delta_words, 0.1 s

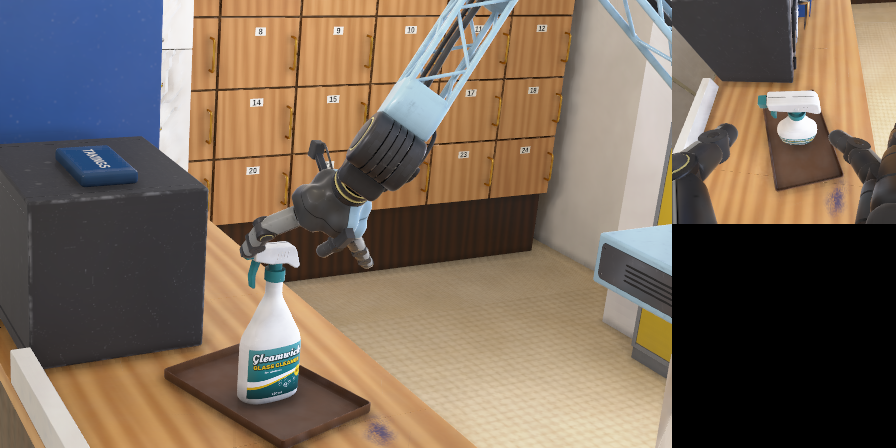R -23 597 1597, -44 73 53, 84 13 52, 109, tips 0 -67 176, 30 123 158, 0 65 178, -30 125 157. Camera 888, 3 33 94, 100 -8 0

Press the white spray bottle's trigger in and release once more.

R right 4 up 27 near 9 tipnear 2 ccw 1 tipright 6 open 1t500499500i500503498m500500500r500500500
